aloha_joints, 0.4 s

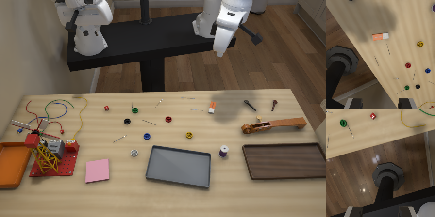R joints 5 -33 2 156 10 50 -152, 434 -301 268, 12 13 -98, -46 -87 -17, 40. L joints 21 14 -1 105 7 56 68, 658 133 271, 6 -12 -99, 78 -61 12, 40. Camera 1274 -221 738, -64 15 -75, 23 97 -1
[0.360, 0.243, -0.020, 1.826, 0.118, 0.983, 1.181, 0.50, 0.079, -0.575, 0.038, 2.725, 0.176, 0.864, -2.647, 0.50]

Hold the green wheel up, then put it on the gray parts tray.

[0.317, 0.333, 0.070, 1.811, 0.056, 0.934, 0.520, 0.23, 0.011, -0.441, 0.097, 2.701, 0.375, 0.753, -2.093, 0.50]
